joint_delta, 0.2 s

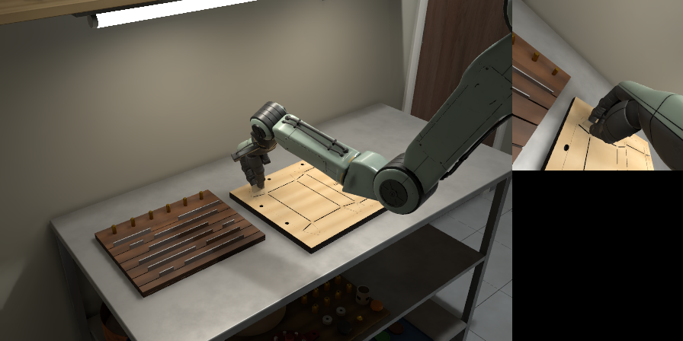R joints -15 20 81 -23 -72 19, 692 84 63, -5 -21 -98, 99 -14 -2, 0, tips 19 46 149, 31 63 150, 8 63 150, -14 51 68. Torso joints 737. Camera -299 771 798, 71 -49 -50, -57 -82 -1

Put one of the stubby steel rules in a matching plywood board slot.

R505527463515466500500t501510497i498495498m500496498r500500501
